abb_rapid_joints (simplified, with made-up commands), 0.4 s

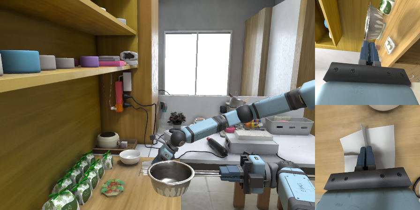R joints 57 38 -74 72 46 -42 -145, 788 -319 23, 63 11 -77, 16 -99 -1, 2. L joints 64 28 -100 124 -29 -105 4, 511 83 214, 100 9 -3, -3 0 -100, 4. Torso joints 268. Camera 596 695 535, 17 -96 -20, -98 -18 0
T_ROB_R: MoveAbsJ [57.4,38.3,-74.0,71.8,45.6,-42.0,-145.0], v10, fine, tool0;
T_ROB_R: g_MoveTo 1.8;
T_ROB_L: MoveAbsJ [63.7,27.7,-99.7,124.4,-29.0,-104.8,4.5], v10, fine, tool0;
T_ROB_L: g_MoveTo 3.6;
Set_torso [267.8];

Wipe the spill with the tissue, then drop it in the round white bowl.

T_ROB_R: MoveAbsJ [60.0,44.0,-72.8,80.3,48.2,-47.1,-144.8], v200, fine, tool0;
T_ROB_R: g_MoveTo 0.0;
T_ROB_L: MoveAbsJ [63.7,27.7,-99.8,124.4,-29.3,-104.8,4.5], v10, fine, tool0;
T_ROB_L: g_MoveTo 0.0;
